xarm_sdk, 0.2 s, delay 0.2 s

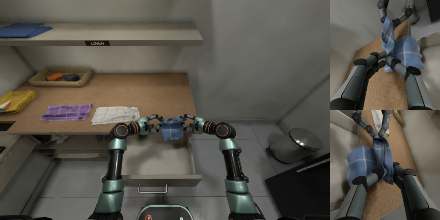R 548 -92 880, 57 69 -44, 69 -11 72, 0, tips 0 -5 146, 12 4 147, -12 4 147. L 546 22 879, 55 -74 -39, -69 -14 -71, 0, tips 0 11 146, 12 -4 147, -12 -5 147. Base. Head 0 48. Camera 132 -1 1434, 67 0 -74, 0 -100 0
right.set_servo_cartesian([548.3, -92.1, 880.2, 121.4, -32.6, 122.0])
right.set_gripper_position(0)
right.move_thumb(0.0, -5.3, 145.8)
right.move_index(11.5, 4.0, 146.7)
right.move_middle(-11.5, 4.4, 147.4)
left.set_servo_cartesian([546.0, 22.1, 879.0, -118.8, -36.1, -125.7])
left.set_gripper_position(0)
left.move_thumb(0.0, 11.4, 146.4)
left.move_index(11.5, -4.5, 147.2)
left.move_middle(-11.5, -4.8, 147.3)
base.move(0.0, 0.0, 0.0)
head.move(0.0, 48.0)

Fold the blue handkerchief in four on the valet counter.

right.set_servo_cartesian([533.1, -92.7, 869.8, 119.3, -30.4, 125.7])
right.set_gripper_position(3)
right.move_thumb(0.0, 21.0, 129.5)
right.move_index(11.5, -16.1, 135.7)
right.move_middle(-11.5, -17.6, 135.3)
left.set_servo_cartesian([529.7, 22.0, 868.7, -116.8, -33.6, -129.6])
left.set_gripper_position(4)
left.move_thumb(0.0, -17.0, 129.8)
left.move_index(11.5, 17.5, 135.4)
left.move_middle(-11.5, 17.0, 135.4)
base.move(-0.1, -0.3, 0.0)
